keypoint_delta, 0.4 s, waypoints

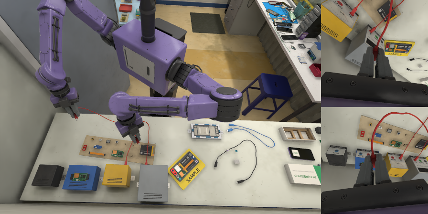R -368 658 349, 11 95 -29, 93 0 36, 11. L -78 658 234, 18 95 -26, 82 0 57, 11. Base. Camera 931, 4 86 51, 100 -4 0

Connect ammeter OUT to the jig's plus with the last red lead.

R503500498509500504489500496 L503500499491501494509501506 B500500559
